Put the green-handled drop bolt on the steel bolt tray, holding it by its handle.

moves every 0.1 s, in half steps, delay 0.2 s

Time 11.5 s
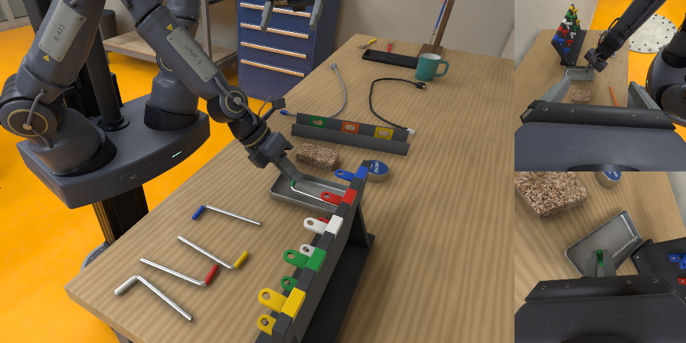C538 R525624401567574490544449426010e435522418 L518557458476558422409516539110e456506515

hold
R497498499
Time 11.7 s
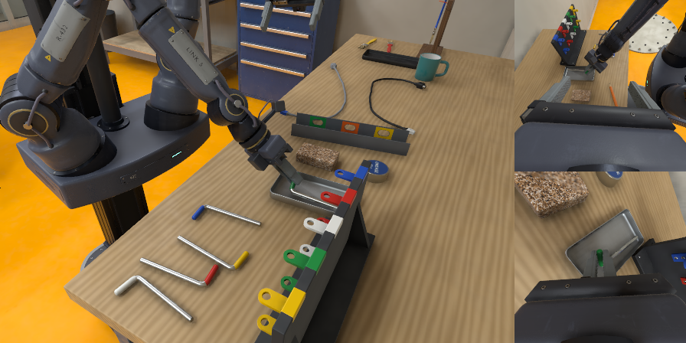C538 R525625401567574490544449426010e436523419 L518557458476558422409516539110e456506515

hold
hold
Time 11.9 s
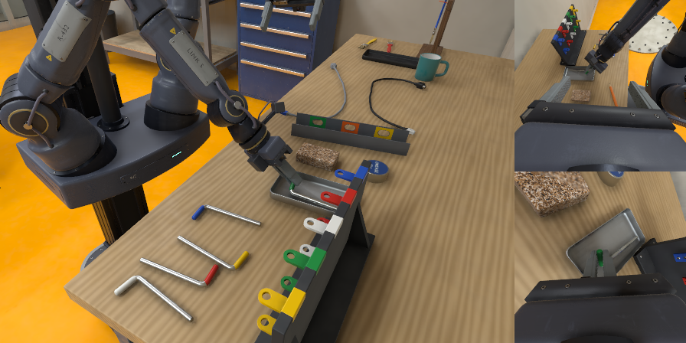C538 R525626401567574490544449426010e437523420 L518557458476558422409516539110e456506515

hold
hold
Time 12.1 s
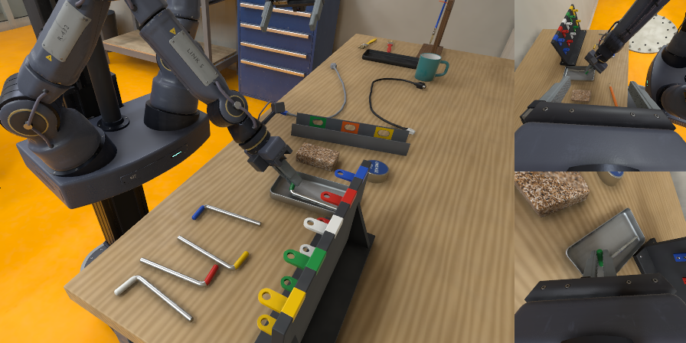C538 R525626401567574490544449426010e437523419 L518557458476558422409516539110e456506515

R497498499500500500510
hold
hold
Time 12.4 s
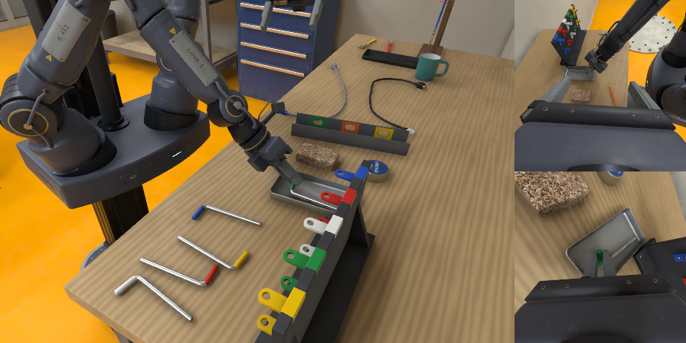C538 R525626401567574490544449426010e437523419 L518557458476558422409516539110e456506515

hold
hold
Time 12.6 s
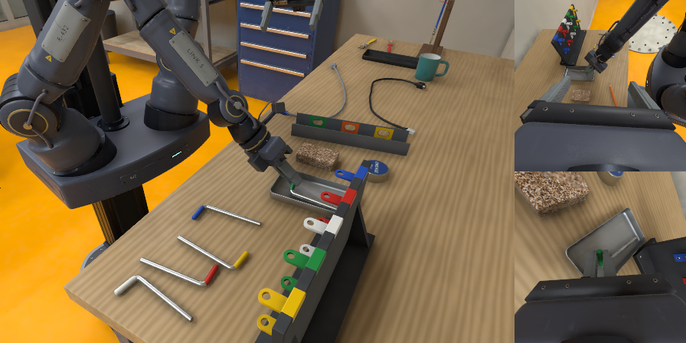C538 R525626401567574490544450426010e437523419 L518557458476558422409516539110e456506515

hold
R494492501
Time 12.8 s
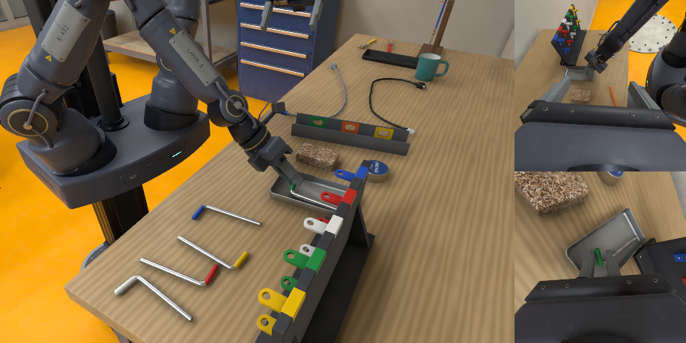C538 R525626401567574490544449426020e437523419 L518557458476558422409516539110e456506515

R486482503
R477464502501500497513
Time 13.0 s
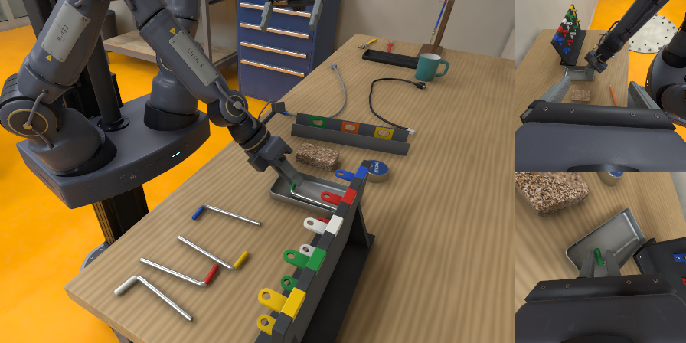C538 R525626401567574490544449426020e436523419 L518557458476558422409516539110e456506515

R470440503500500496500
R469420504499500494533
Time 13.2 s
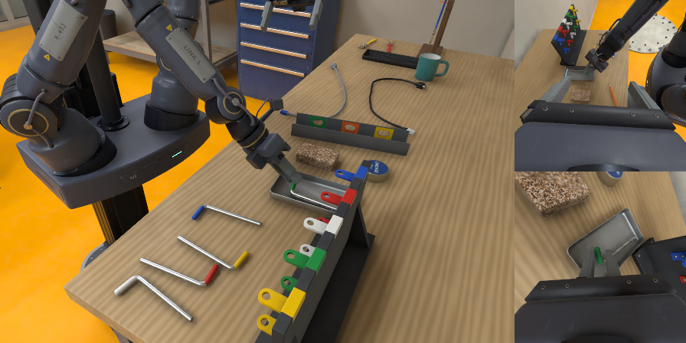C538 R524624401567574490544449426026e435522419 L518557458476558422409516539110e456506515

R469406504497500490500
R471408505498500487500
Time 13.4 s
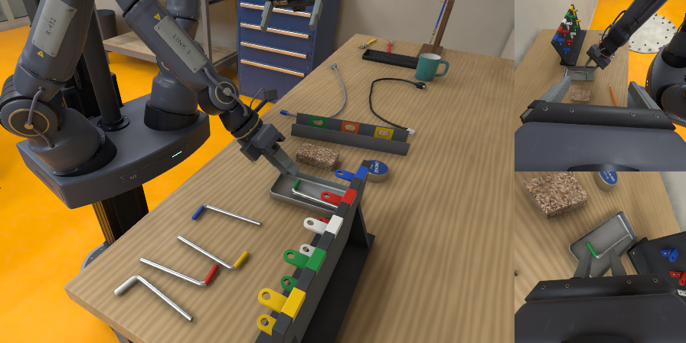C538 R521616402568572490543449426039e430518418 L518557458476558422409516539110e456506515

R475420503499500489500
R483444502499500494500
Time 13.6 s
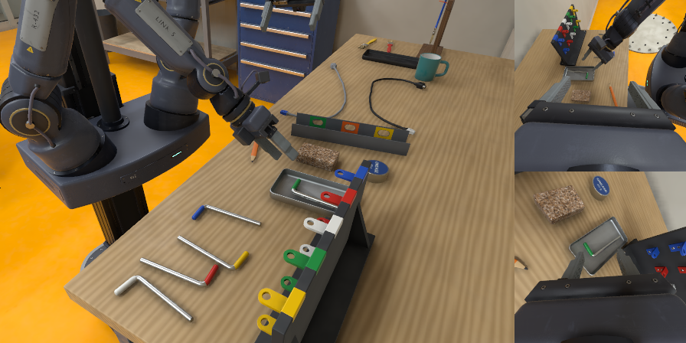C538 R518606402571569489541446426066e422512417 L518557458476558422409516539110e456506515

R491474500
hold
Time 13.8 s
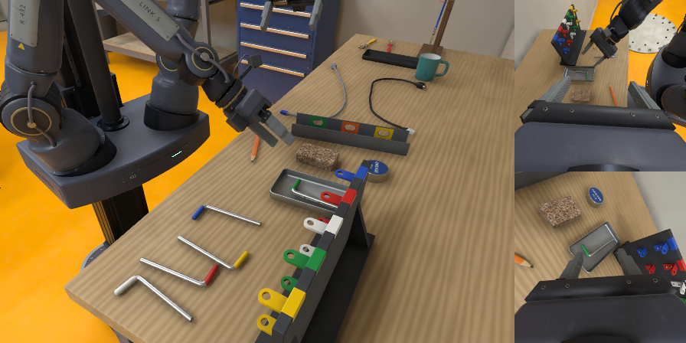C538 R515598403574567489539445427066e414509416 L518557458476558422409516539110e456506515

hold
hold
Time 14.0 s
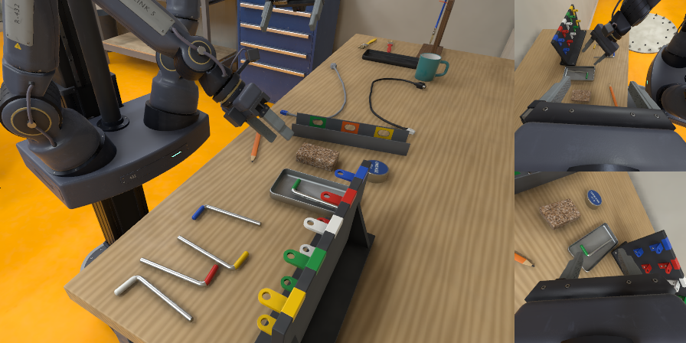C538 R515597403574566489539444427066e411508415 L518557458476558422409516539110e456506515

hold
hold
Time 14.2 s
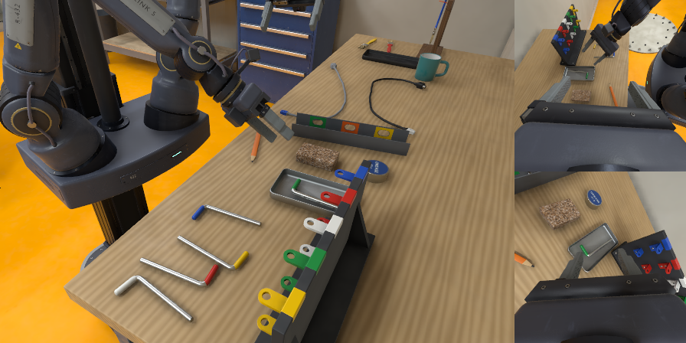C538 R515597403574566489539444427066e411508415 L518557458476558422409516539110e456506515

R496498500
hold
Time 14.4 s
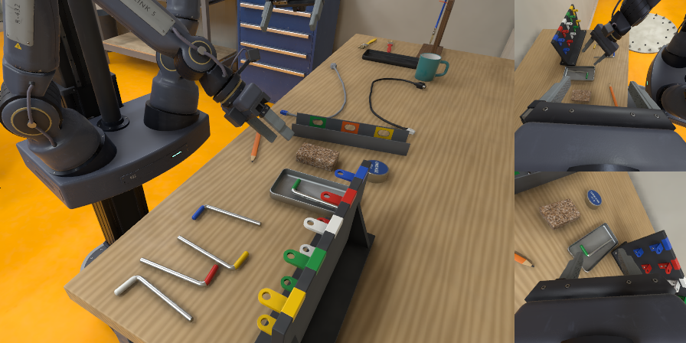C538 R515597403574566489539444427066e412508415 L518557458476558422409516539110e456506515

hold
hold
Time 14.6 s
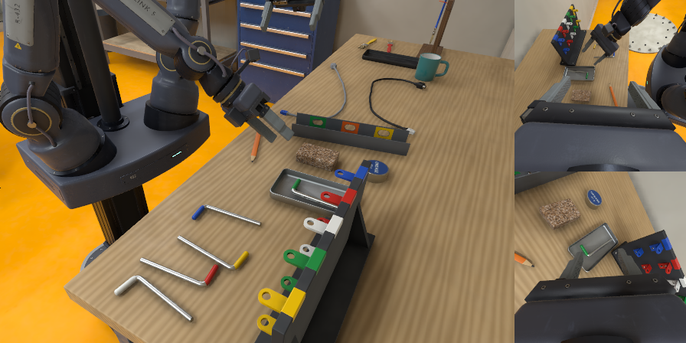C538 R515597403574566489539444427066e411508415 L518557458476558422409516539110e456506515

done
